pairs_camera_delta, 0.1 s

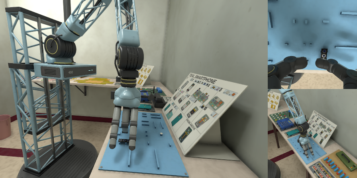R -32 159 507, -6 97 22, -4 21 -98, 17, tips 0 -23 158, 30 124 157, 0 17 159, -30 123 158. Camera 314, 6 -97 -22

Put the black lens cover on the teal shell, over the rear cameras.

position x=-5 y=+12 z=-27 rotation rx=-0.3 ry=+0.1 rz=-0.1 grip=-1 thumb thumb_x=+0 thumb_y=+2 thumb_z=+0 index index_x=+0 index_y=+1 index_z=+0 middle middle_x=+0 middle_y=+2 middle_z=+1 ring ring_x=+0 ring_y=+2 ring_z=-1
